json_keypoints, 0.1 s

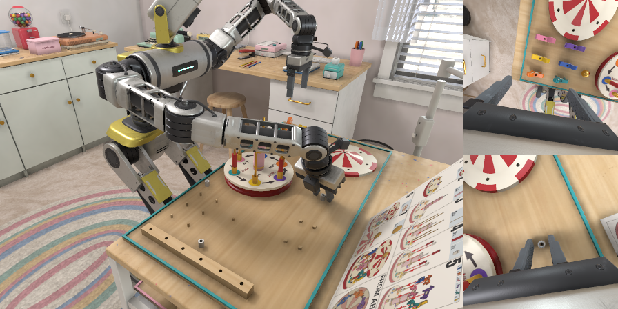R 620 -51 26, 8 45 -89, 98 -18 0, 30. L 384 270 185, 0 0 -100, 0 -100 0, 110. Base. Camera 793 -739 527, -49 72 -50, 83 56 0
{"right": {"points": [610.0, -104.8, 133.3, 595.3, -46.6, 26.4, 644.5, -55.8, 26.4]}, "left": {"points": [384.2, 269.7, 305.1, 384.3, 204.7, 185.1, 384.3, 334.7, 185.1]}, "base": [0.0, 0.0, 0.000]}

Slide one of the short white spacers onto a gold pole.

{"right": {"points": [609.7, -104.9, 133.2, 605.7, -48.6, 26.3, 634.2, -54.2, 26.3]}, "left": {"points": [384.3, 269.5, 305.2, 384.4, 204.5, 185.2, 384.4, 334.5, 185.2]}}
